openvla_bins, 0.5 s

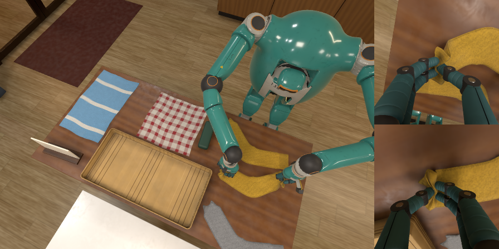R 190 226 1068, 5 47 88, 79 52 -32, 0, tips 0 -13 146, 12 5 148, -12 4 148. L 435 245 989, 1 45 89, -100 -4 3, 0, tips 0 9 145, 12 -4 147, -12 -4 146. Base. Camera 1878, 0 -44 -90

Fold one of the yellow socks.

134 76 110 128 128 128 1 128 151 114 128 112 118 128 112 117 128 128 128 128 128 128 0 128 128 128 128 128 128 128 128 128 128 128 128
